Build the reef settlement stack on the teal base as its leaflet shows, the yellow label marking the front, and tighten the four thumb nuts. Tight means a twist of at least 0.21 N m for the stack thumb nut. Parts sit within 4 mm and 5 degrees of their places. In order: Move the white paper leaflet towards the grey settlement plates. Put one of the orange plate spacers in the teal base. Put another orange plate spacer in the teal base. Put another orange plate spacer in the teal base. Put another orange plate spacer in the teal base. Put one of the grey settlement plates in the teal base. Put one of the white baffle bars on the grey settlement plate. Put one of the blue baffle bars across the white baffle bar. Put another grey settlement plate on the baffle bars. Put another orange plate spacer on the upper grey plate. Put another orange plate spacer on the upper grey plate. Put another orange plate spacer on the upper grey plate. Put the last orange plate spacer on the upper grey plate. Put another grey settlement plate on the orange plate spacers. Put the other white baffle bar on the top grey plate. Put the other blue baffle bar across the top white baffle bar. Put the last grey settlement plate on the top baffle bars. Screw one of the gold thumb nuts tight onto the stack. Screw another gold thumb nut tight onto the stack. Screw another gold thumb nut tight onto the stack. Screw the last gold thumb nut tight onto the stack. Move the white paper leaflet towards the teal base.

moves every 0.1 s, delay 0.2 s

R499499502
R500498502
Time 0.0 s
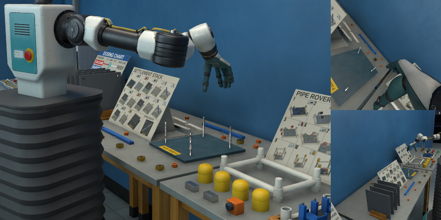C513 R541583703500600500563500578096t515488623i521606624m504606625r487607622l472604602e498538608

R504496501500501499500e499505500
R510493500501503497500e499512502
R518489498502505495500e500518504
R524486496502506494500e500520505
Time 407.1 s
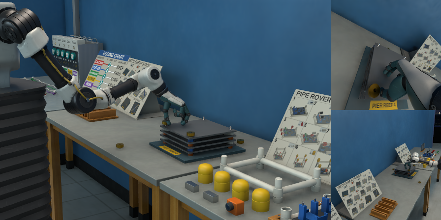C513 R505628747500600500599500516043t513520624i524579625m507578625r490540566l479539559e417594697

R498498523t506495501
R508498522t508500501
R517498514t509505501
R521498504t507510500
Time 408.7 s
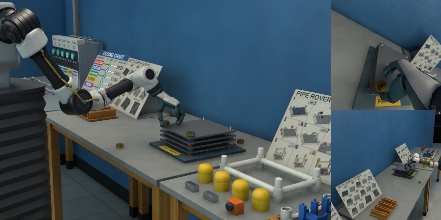C513 R500628750500600500599500516052t510511624i524579625m507578625r490540566l479539559e413596699

Rt505503500
R501498502t504504500
R503498509t504505500
R506497516t504507500
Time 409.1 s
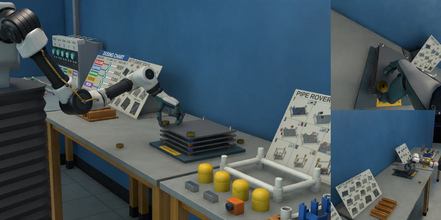C513 R500628751500600500599500516054t515509624i524579625m507578625r490540566l479539559e413596700

R513497517t504509500
R519498510t502511500
R520498498t499509500
R516498488t497505500
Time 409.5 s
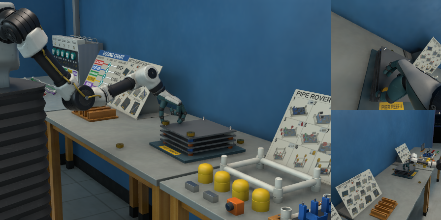C513 R504628756500600500599500516051t520512624i524579625m507578625r490540566l479539559e415593705

R507497482t496502500
R499498479t497499500
R489498483t498497500
R482499488t498495500
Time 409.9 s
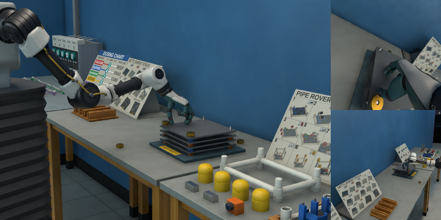C513 R510628751500600500599500516043t517520624i524579625m507578625r490540566l479539559e419591703

R478499498t499494500
R479499508t500492500
R485498517t502493500
R492498522t505494501
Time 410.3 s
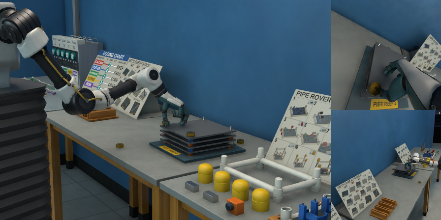C513 R504628747500600500599500516045t512518624i524579625m507578625r490540566l479539559e416595697

R502498523t508499501
R512498519t509504501
R519498510t508509501
R522498499t504512500
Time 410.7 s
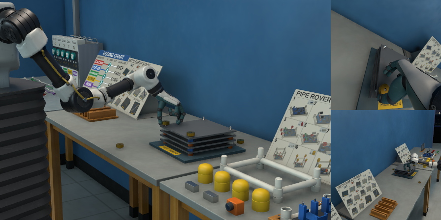C513 R502628755500600500599500516058t516505624i524579625m507578625r490540566l479539559e414593704

R517498488t500510500
R509497482t496507499
R498497479t495503500
R489498482t494500500
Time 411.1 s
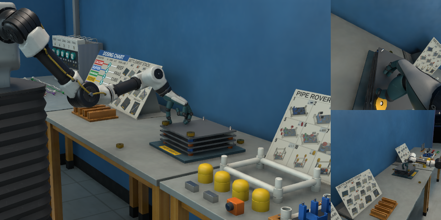C513 R510628752500600500599500516044t521519624i524579625m507578625r490540566l479539559e419591703

R482499489t495497500
R479499498t497494500
R480499508t499492500
R484499516t501491501
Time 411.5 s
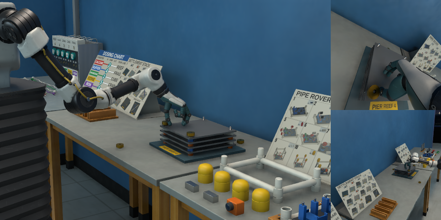C513 R505628747500600500599500516041t512522624i524579625m507578625r490540566l479539559e416595697

R493498522t505492501
R502498524t509496501
R513497519t511502501
R519498511t509509501
